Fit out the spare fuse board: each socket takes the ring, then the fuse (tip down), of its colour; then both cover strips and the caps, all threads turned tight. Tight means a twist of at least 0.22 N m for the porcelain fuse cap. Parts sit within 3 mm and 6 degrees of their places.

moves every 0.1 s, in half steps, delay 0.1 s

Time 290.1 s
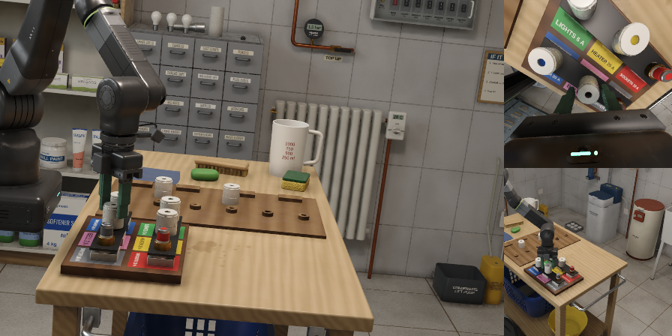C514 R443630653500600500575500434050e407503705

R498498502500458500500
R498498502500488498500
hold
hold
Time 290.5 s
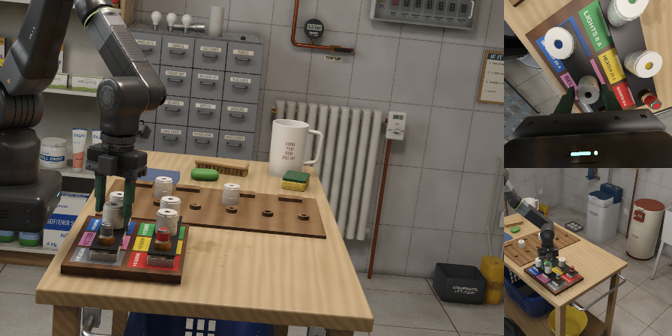C514 R443630653500600500593500463047e407503705

hold
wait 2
R498498504500530500500
R498498504500562500500
R498500504500586500500
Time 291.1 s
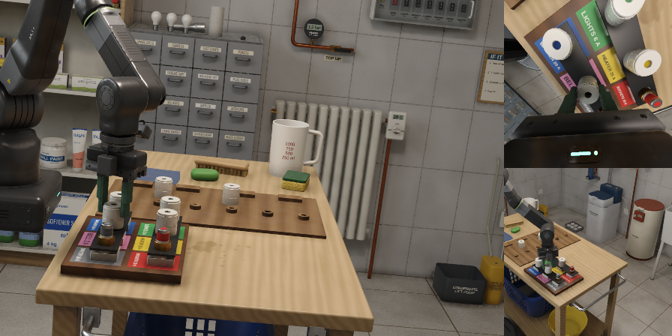C514 R443630653501600500590500456040e407503705

R498500504500598502500
R498500504500604500500
R498500504500606500500
R498500502502606500500
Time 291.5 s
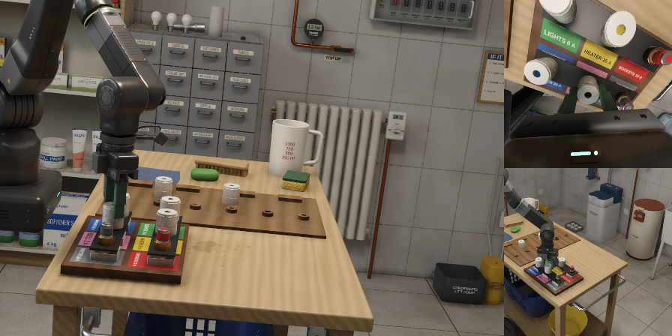C514 R443630653500600500542500409040e407503705

R498500502502606500500
R498498502500606500500
R498498502500604500500
R498498502502604500500
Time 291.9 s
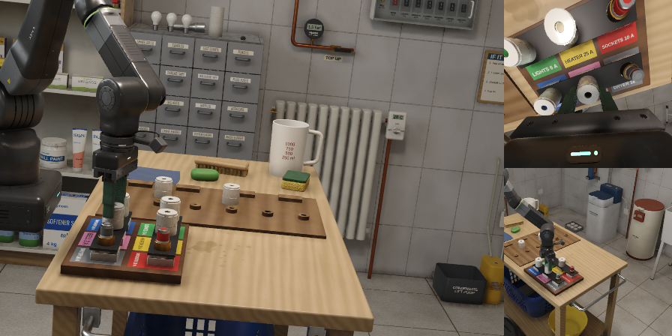C514 R443630653500600500466500406040e407503705

R498498502500604500500
R498498502500604500500
R498498502500604500500
R498498502500604500500
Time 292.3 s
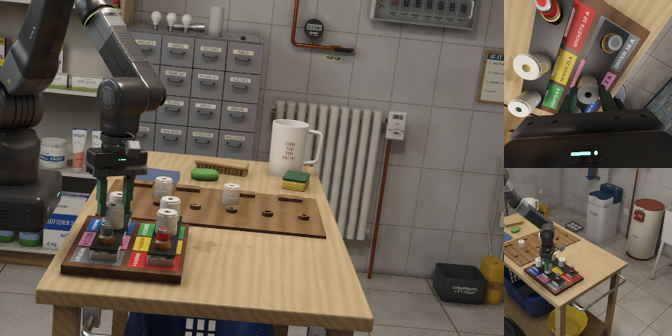C514 R443630653500600500411500455040e407503705

R498498502500604500500
R498498502500604500500
R498498502500604500500
R498498502500604500500
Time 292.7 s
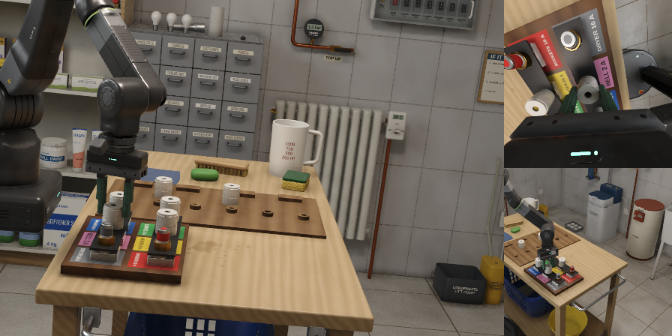C514 R443630653500600500405500530040e408503705

R498498502500604500500
R498498502500604500500
R498498502500604500500
R496498502500604500500
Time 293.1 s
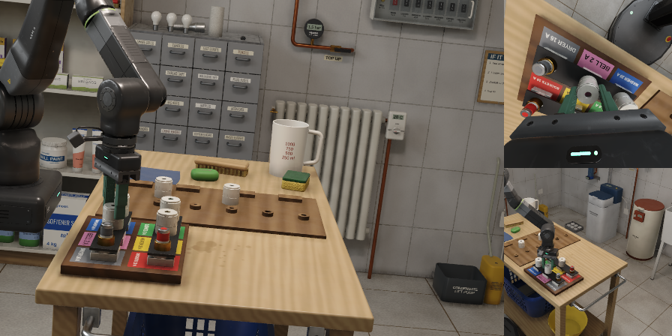C514 R443630653500600500452500588040e408503705

R496498502500602500500
R496498502500592500500
R496498502500576500510
R498498504500546500500
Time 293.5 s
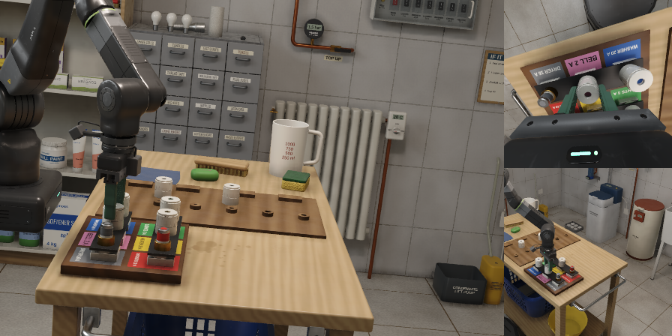C514 R443630653500600500523500597040e408503705

R498498504500514500500
R498498504500476500500
R498498502500442500500
R498498502500416500500
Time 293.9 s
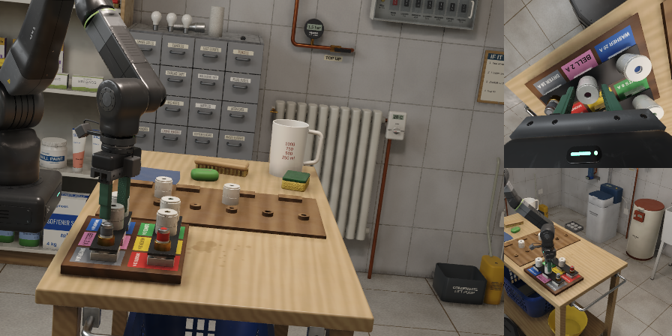C514 R443630653500600500535500594050e408503705

R498500502500402500500
R498498502500396500500
R500498502500396498500
R500498502500396498500
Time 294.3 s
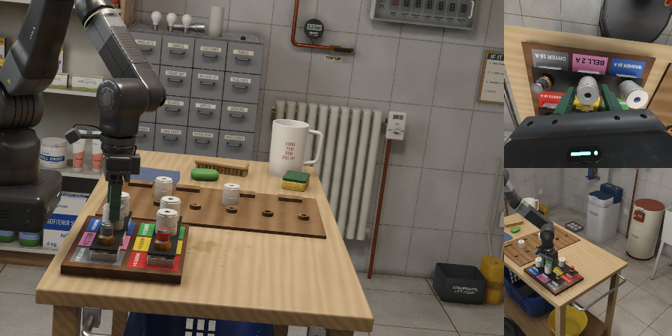C514 R443630653500600500469500595050e408503705

R498500502500396500500
R498498502498394500500
R500498502498394500500
R500498502500396500500
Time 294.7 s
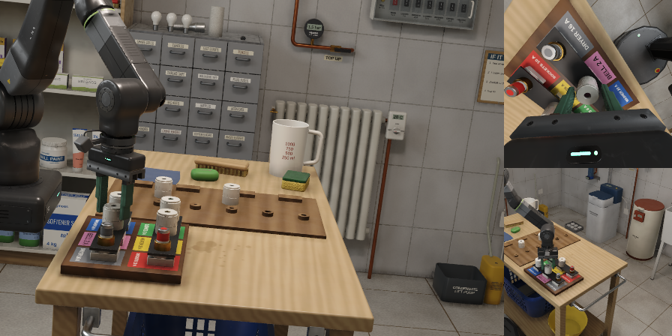C514 R443630653500600500411500546050e408503705

R500498502500396500500
R498498502500396500500
R498498502500396500500
R500500502500396500500
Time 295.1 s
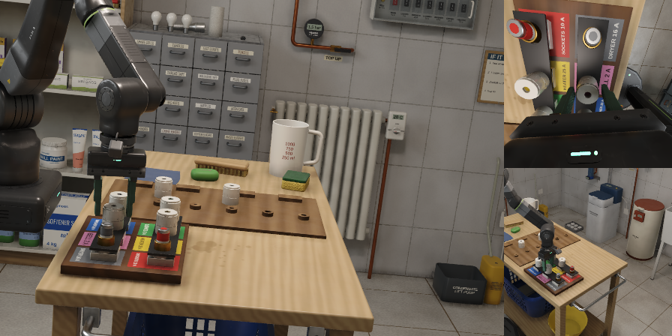C514 R443630653500600500404500471050e407503705

R500500502500396500500
R500498504500394500500
R498498502500394500500
R498498502498396500500
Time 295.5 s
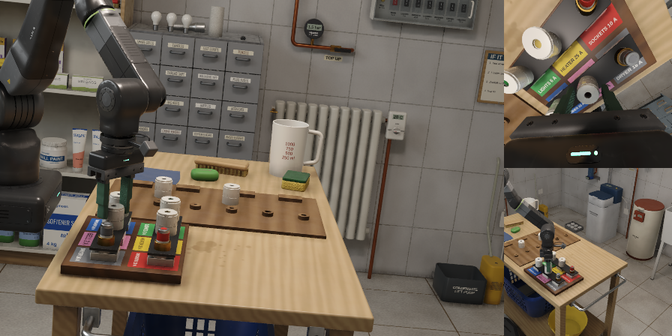C514 R443630653500600500451500413050e408503705

R498498502498396500500
R500498504500396500500
R500498502500396500500
R498500502500396500500
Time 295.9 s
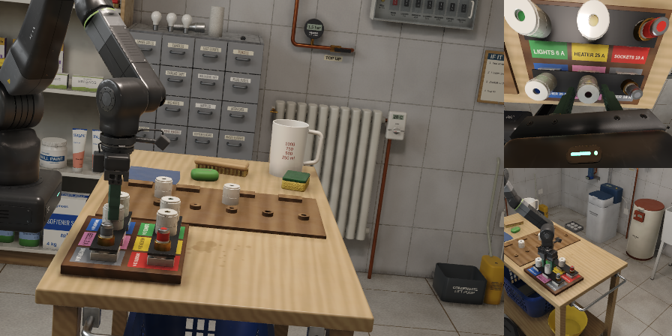C514 R443630653500600500526500403050e408503705

R498500502500398500500
R498498502500408500500
R500498502500424500480
R500498502500458500500
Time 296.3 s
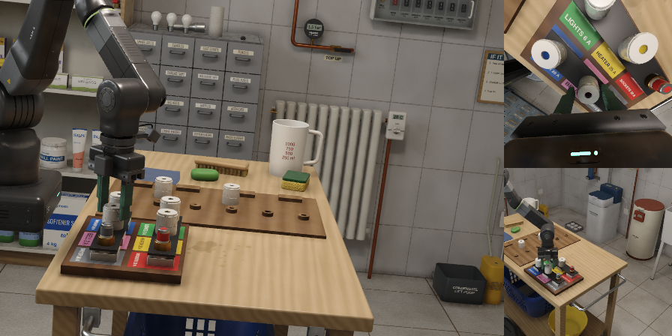C514 R443630653500600500584500446050e408503705

hold
hold
hold
hold
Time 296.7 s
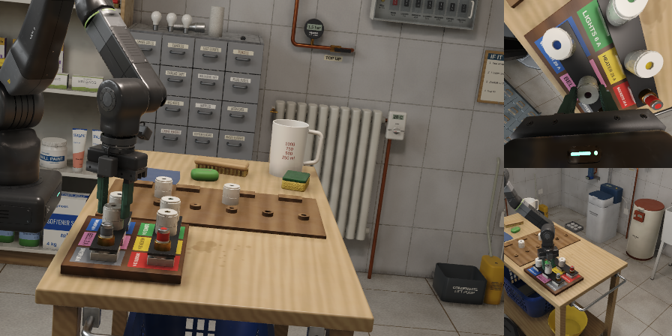C514 R443630653500600500593500462041e408504705

hold
R498498502500532498500
R498500502500564500500
R498500502498586500500
R498500502498598500500
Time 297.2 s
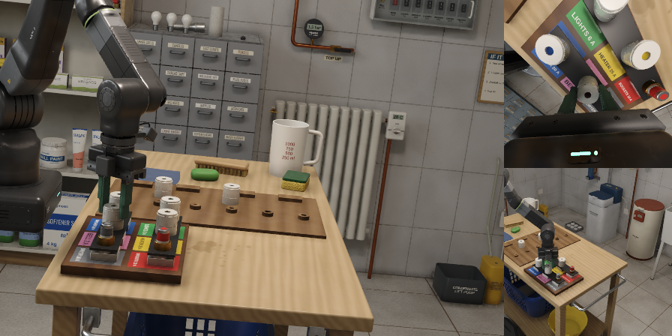C514 R443630653500600501582500442041e408504705

R498500502500602500500
R498500502500604500500
R498500502500606500500
R498500502500606500500
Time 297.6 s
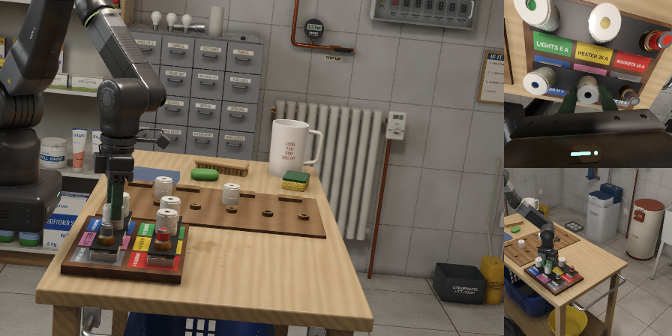C514 R443630653500600500522500402041e408504705

R498500502500604500500
R498500502500604500500
R498500502500604500500
R498500502500604500500
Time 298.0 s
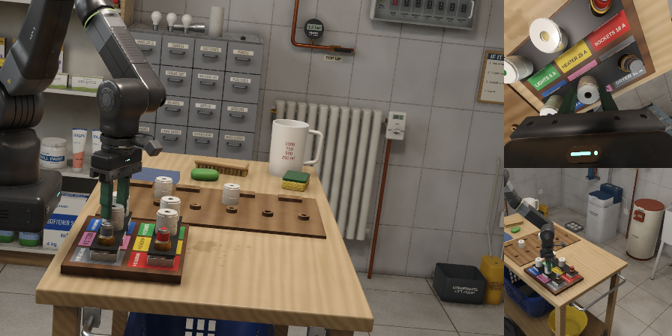C514 R443631653500600500447500415041e408504705

R498500502500606500500
R498500502500606500500
R498500502500604500500
R498500502500604500500
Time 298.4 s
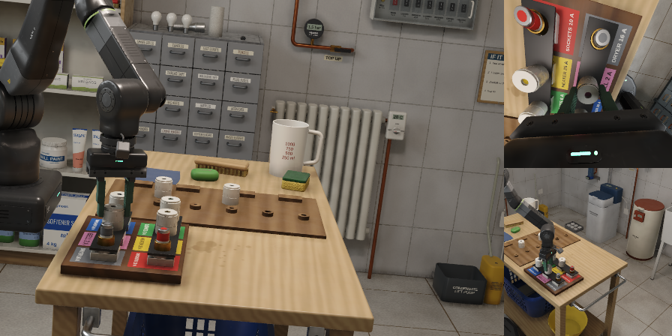C514 R443631653500600500403500476041e408504705

R498500502500606500500
R498500502500606500500
R498498502500604500500
R498498502500602500500
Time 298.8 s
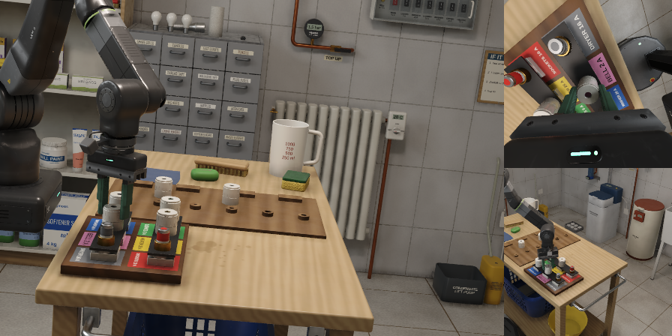C514 R443631653500600500414500551041e408504705

R498498502500592500500
R498498502500580500500
R498498502500560500500
R498498502500542500500
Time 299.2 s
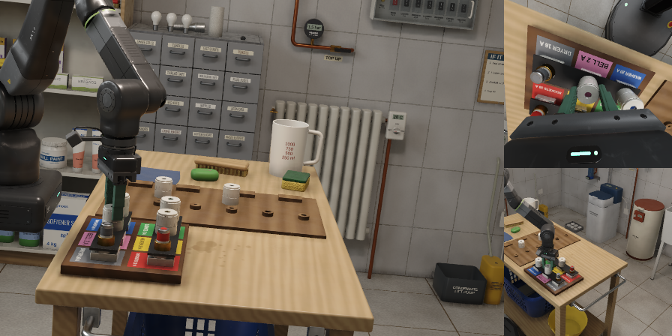C514 R443631653500600500463500593041e408504705

R500498504500526500500
R500498504500516500500
R500498502500514500500
R498498502500512498500
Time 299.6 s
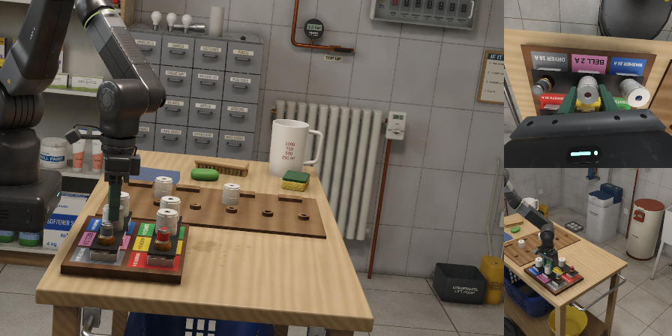C514 R443631653500600500483500599041e408504705

hold
R498498502500504500500
hold
hold
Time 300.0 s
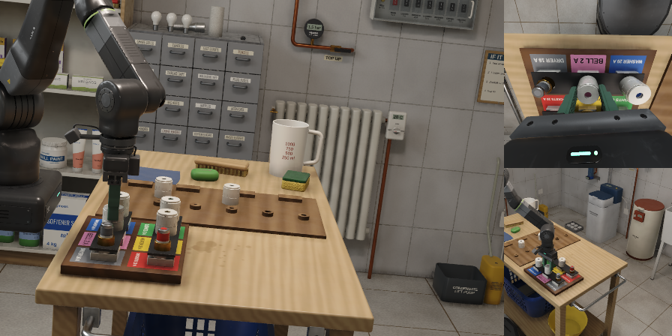C514 R443631653501600500488500599041e408504705

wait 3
R498498502500508500500
R498500502500512500500
R498500502500514500500
R500498502500514500500
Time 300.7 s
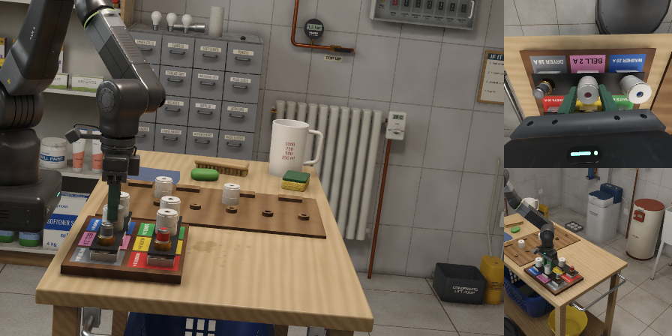C514 R443631653500600500492500600041e408504705

hold
hold
R498498502500532500500
R498498502500560500500
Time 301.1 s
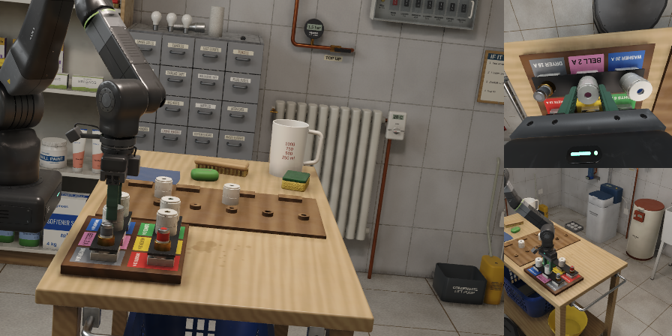C514 R443631653500600500497500600041e408504705

R500500502500558500500
R500500502500544500500
R500500502500526500500
R498498502500516500500
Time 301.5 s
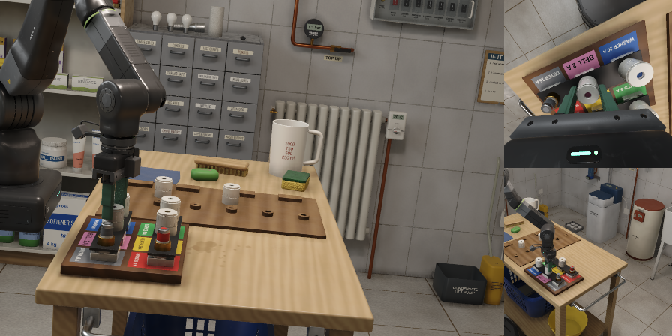C514 R443631653500600500532500595042e408504705

R498498502500512500500
R498498502500512500500
hold
hold
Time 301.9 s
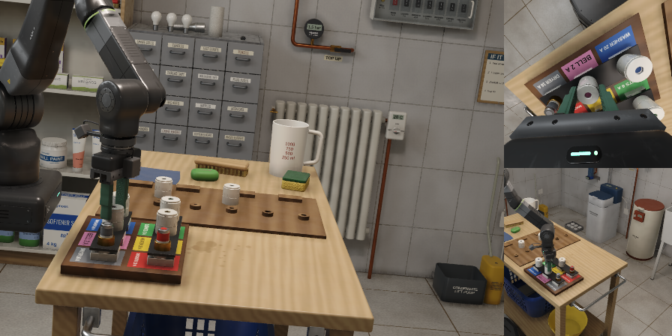C514 R443631653500600500540500591041e408504705

R500498502500506500510
R500498502500502500509
R500498502500474500500
R500498502500440500500
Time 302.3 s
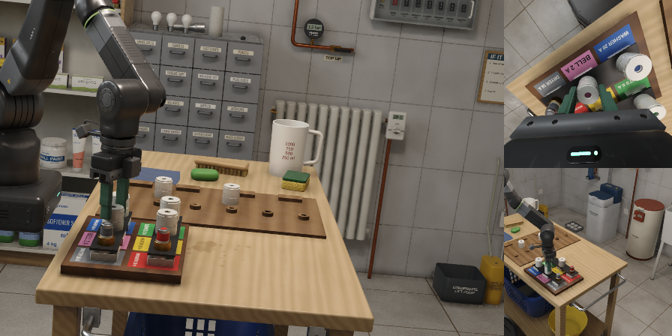C514 R443631653500600500542500591041e408504705

R498500502500414500500
R498500502500400498500
R498498502500394498500
R498498502500392500500
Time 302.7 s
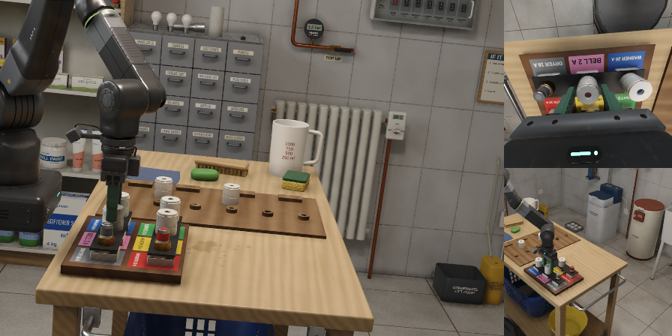C514 R443631653500600500487500599050e408504705

R500498502498392500500
R500500502500392500500
R498498504500392500500
R498498502500394500500
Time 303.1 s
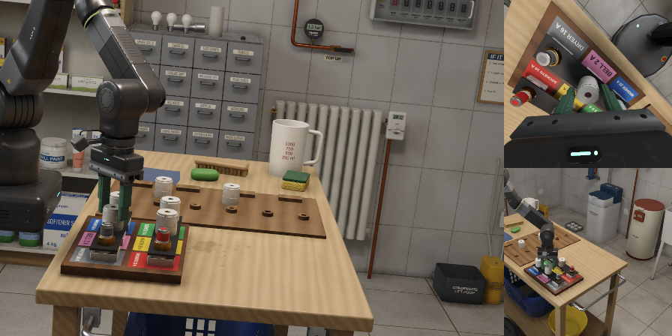C514 R443631653500600500420500560050e408504705

R500498502500394500500
R500500502500394500500
R500500502500404500500
R498498502500422500477
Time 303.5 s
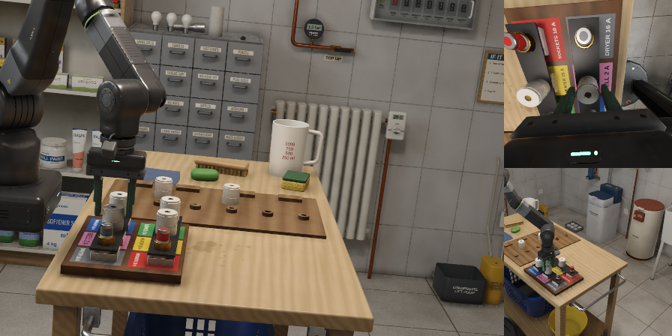C514 R443631653500600500401500486050e408504705

R498498502500458500500
hold
hold
hold
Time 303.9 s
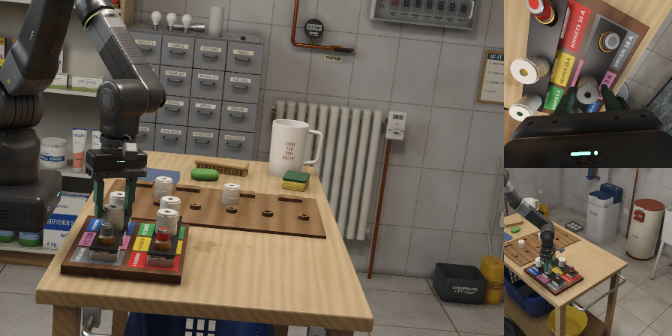C514 R443631653500600500412500452050e408504705

R498498502
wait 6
R496498502
hold
hold
R496498502500530500500
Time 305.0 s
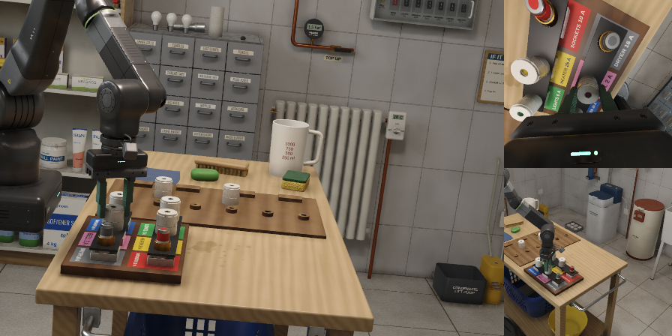C514 R443631653500600500412500453040e408504705

R496498502500558500500
R498498500498560500500
R498498500498544500500
R496498502500528500500
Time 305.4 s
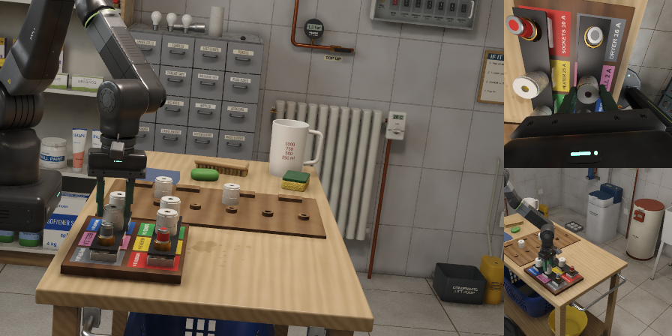C514 R443631653500600500402500482042e408504705

R496498500500518500500
R496498500500514500500
R496498500500512500500
R496498500500510500500
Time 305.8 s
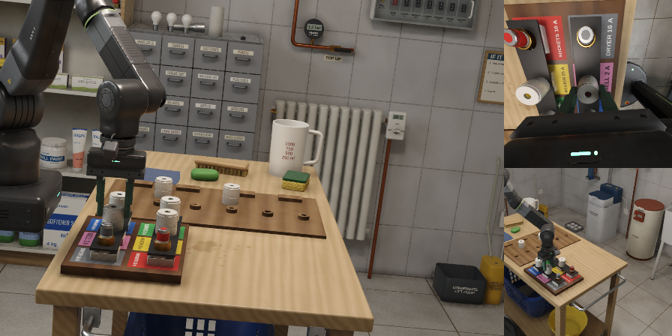C514 R443631653500600500400500493041e408504705

hold
hold
R498498502500500500500
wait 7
R498498502500500500517
hold
hold
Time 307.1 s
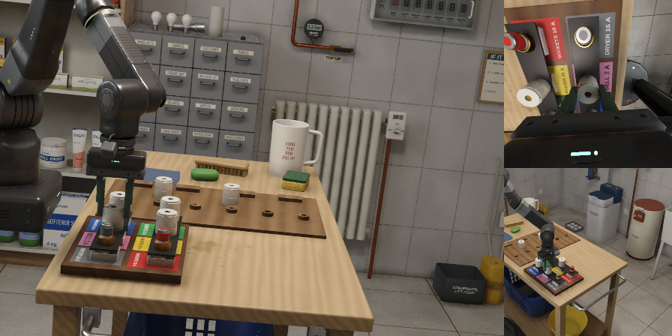C514 R443631653500600501400500496041e408504705

hold
hold
hold
R498484502498500500500
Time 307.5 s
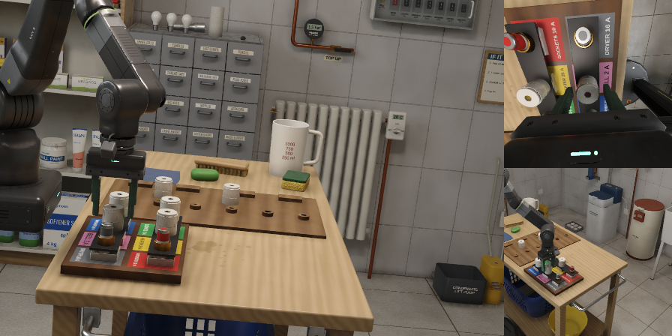C514 R443631653500600501400500496058e408504705

R499468508
R502456534500494500500
R507458563500486500500
R513470586500464500500
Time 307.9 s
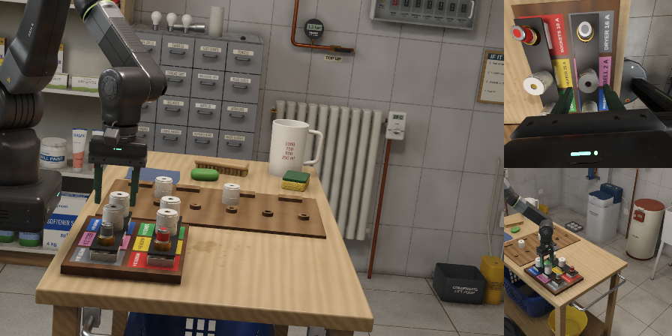C514 R443624657500600500400500493058e405501709

R515484600500444500500
R517492608500436500500
R516496612500438500500
R518498613500444500500
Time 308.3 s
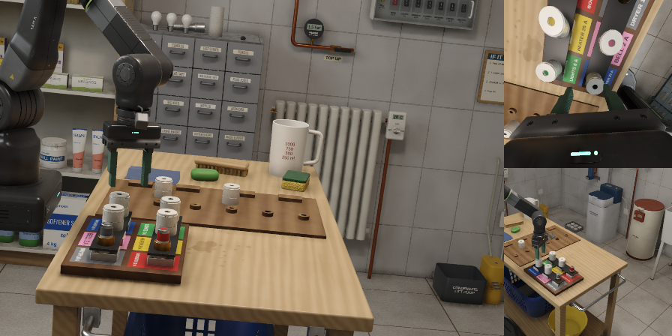C514 R447621679500600500411500455058e400496721

R518498613502448500500
R516498612502450500500
R516500612502450498500
R518500613500450498500
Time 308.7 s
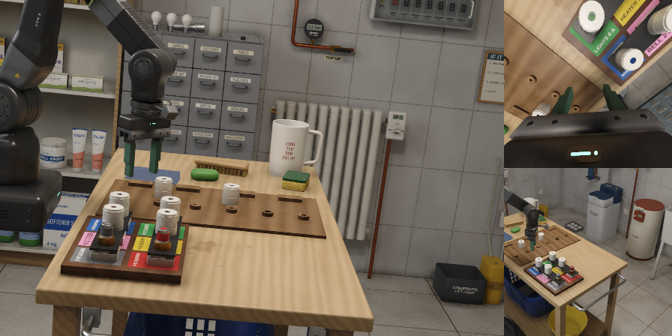C514 R451621703500600500435499424058e397494732

R518500613500450500500
R518504613502446500500
R518508611502440500500
R519514609502438500500
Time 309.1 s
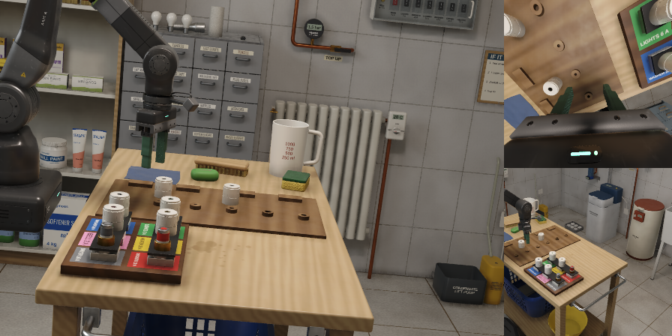C514 R455621726500600499469499405058e395493740

R517520602502438500500
R515530584502452500500
R511538564502466500500
R508536539502478498500
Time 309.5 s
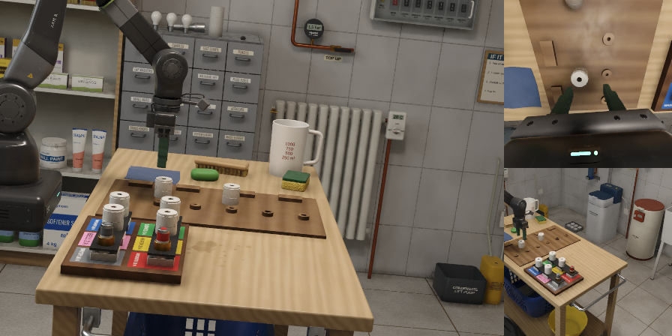C514 R458627746500600499508499400058e400495748

R502528516502486498500
R500514504
R498504500500498500500
hold
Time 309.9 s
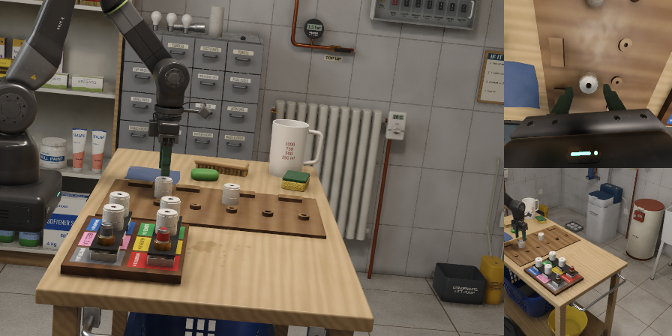C514 R459632750500600500517500401058e406497751

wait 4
R500500498
hold
R500500498
hold
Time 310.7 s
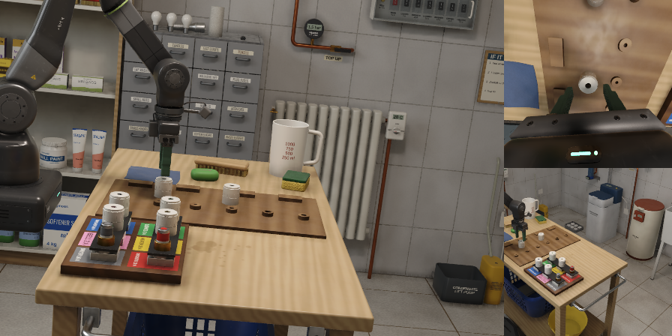C514 R459632750500600500517500401058e406497751

hold
R500512500
R500526500
R500534500
R498532500
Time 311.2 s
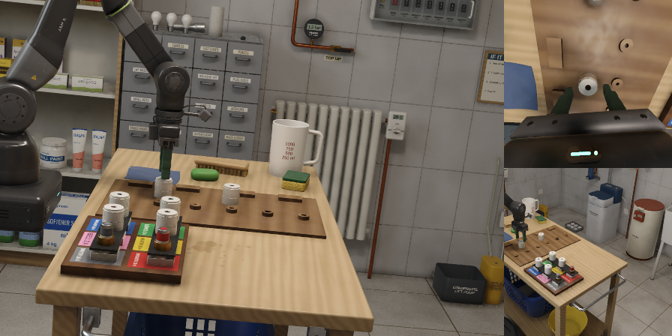C514 R459634750500600500517500401058e408498752

R498524500
R498516500
R500508498
hold
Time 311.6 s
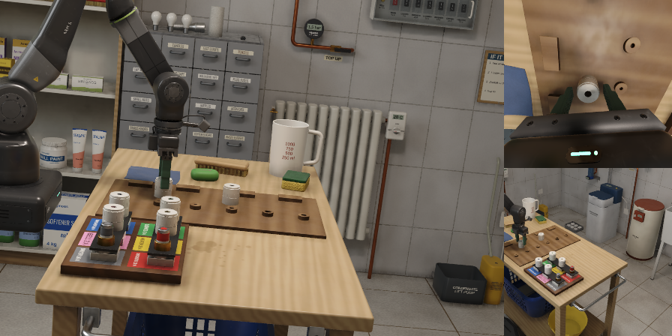C514 R459640750500600500517500401058e414501753

hold
R498498500500500500473
hold
hold
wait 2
